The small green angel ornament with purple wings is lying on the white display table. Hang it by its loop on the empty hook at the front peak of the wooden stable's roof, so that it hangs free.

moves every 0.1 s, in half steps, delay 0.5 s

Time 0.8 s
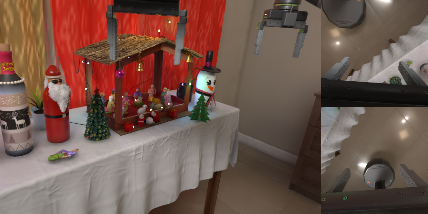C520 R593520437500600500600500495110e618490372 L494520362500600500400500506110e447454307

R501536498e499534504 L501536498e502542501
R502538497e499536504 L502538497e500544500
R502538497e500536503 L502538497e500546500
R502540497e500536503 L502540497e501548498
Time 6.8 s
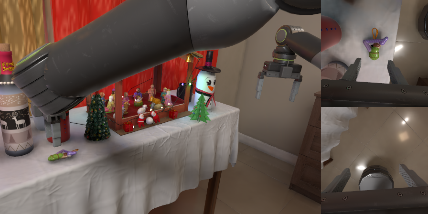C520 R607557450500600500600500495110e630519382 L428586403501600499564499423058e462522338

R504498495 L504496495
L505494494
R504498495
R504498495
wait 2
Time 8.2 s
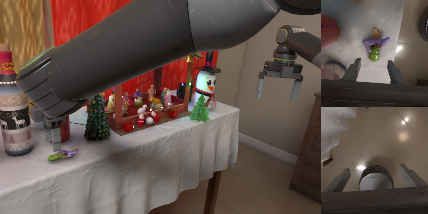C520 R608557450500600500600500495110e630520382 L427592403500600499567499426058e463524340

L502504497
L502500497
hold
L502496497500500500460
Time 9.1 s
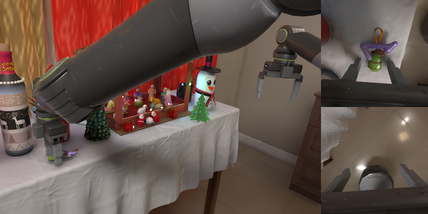C520 R608557450500600500600500495110e630520382 L427601403500600500568500427058e467527343

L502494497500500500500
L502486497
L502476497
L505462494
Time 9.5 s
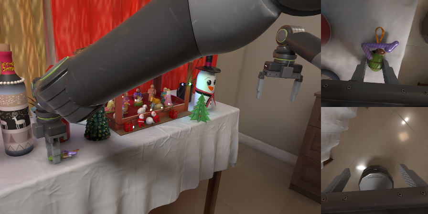C520 R608557450500600500600500495110e630520382 L427601403500600500568500427033e467527343

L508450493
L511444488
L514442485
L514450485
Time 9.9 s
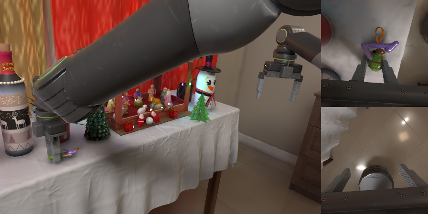C520 R608557450500600500600500495110e630520382 L427599403500600500568500427033e466527342

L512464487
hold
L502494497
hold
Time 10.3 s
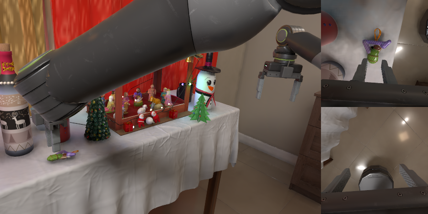C520 R608557450500600500600500495110e630520382 L429588401500600500568500427016e461523335

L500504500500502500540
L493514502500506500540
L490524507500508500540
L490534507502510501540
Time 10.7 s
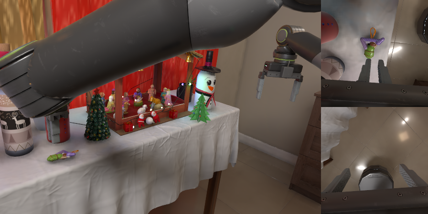C520 R608557450500600500600500495110e630520382 L430584400500600500568500427015e459521332

L494540505502508501540
L496542499500506500532
L500538497
L502530497
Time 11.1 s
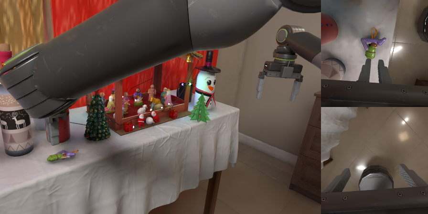C520 R608557450500600500600500495110e630520382 L428587401500600500565500424015e461522335

L501520498
L502512497
L502506497
hold
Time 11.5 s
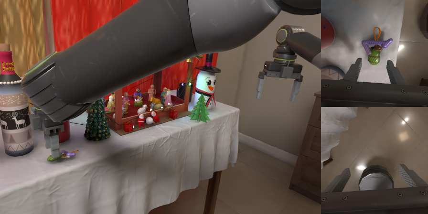C520 R608557450500600500600500495110e630520382 L427597402501600500562499421057e465526340

hold
L504496498502500501460
L502498497502500501460
L502496497500500500460
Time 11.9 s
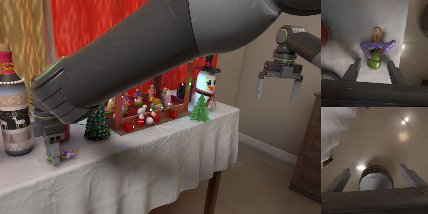C520 R608557450500600500600500495110e630520382 L427600402501600500562500421058e466527342

L502496497
L502496497500500500462
hold
hold
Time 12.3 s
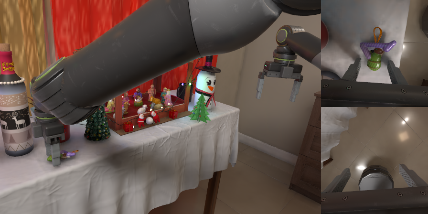C520 R608557450500600500600500495110e630520382 L427601402500600500561500421058e466527341

hold
hold
L502488497
L502476497
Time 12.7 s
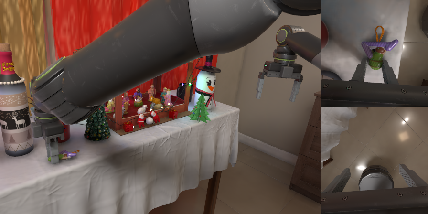C520 R608557450500600500600500495110e630520382 L427601402500600500561500421032e466527342

L504462495
L508450493
L511442488
L514442485500500500500
L514450485
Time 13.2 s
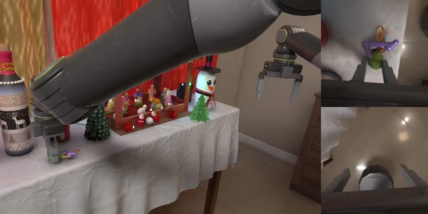C520 R608557450500600500600500495110e630520382 L427598402500600500561500421032e465526341

L512462487
L507480490
hold
L502496497
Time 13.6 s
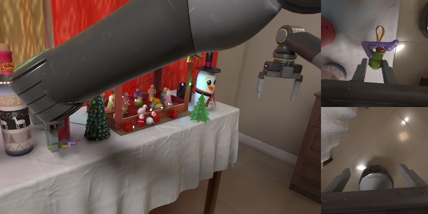C520 R608557450500600500600500495110e630520382 L429587400500600500561500421032e460522333

hold
hold
L502496501510500500500
L502496504520498497500
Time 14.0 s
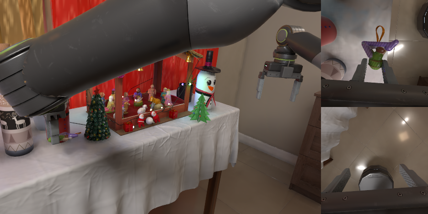C520 R608557450500600500600500495110e630520382 L430583398500600500561500421032e458520330

L505496506529498494500
L512496511536498495500
L521496516536496495500
L528496519536498495500
L535494524538498493500
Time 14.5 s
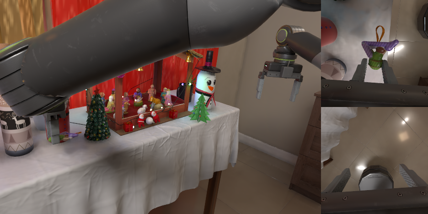C520 R608557450500600500600500495110e630520382 L430582399500600505562504421032e457519327

L539492524537498490500
L545492524534498491500
L549492524534498491500
L552490527537498490500
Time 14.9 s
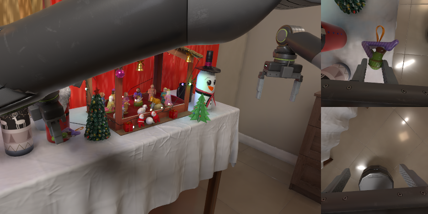C520 R608557450500600500600500495110e630520382 L433582402504595530564521426032e453515316

L552486527536498489500
L554484528536498489500
L556482529534496491500
L556480529534494491500
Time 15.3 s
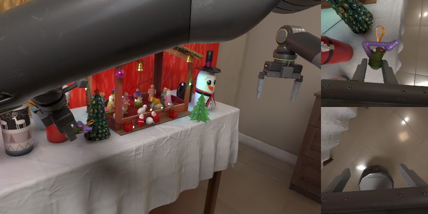C520 R608557450500600500600500495110e630520382 L442581408509584554567536434032e454516308

L556478529534494491500
L554474531536494492500
L555470534536492492500
L555468534534492491500
